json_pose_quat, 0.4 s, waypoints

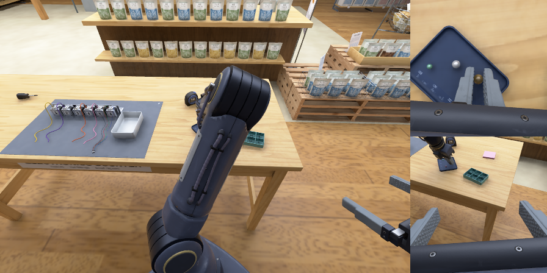R 395 -39 1118, 39 81 -43, 92 -38 12, 110. L 478 492 880, 38 24 -89, 53 -85 0, 13. Camera 27 60 1464, 47 51 -72, 73 -68 0
{"right": {"position": [0.395, -0.039, 1.118], "rotation": [0.252, -0.687, -0.494, -0.469], "gripper": 0.110}, "left": {"position": [0.478, 0.492, 0.880], "rotation": [0.064, -0.934, -0.270, -0.223], "gripper": 0.013}}

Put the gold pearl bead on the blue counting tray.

{"left": {"position": [0.478, 0.493, 0.872], "rotation": [0.064, -0.936, -0.266, -0.220], "gripper": 0.008}}
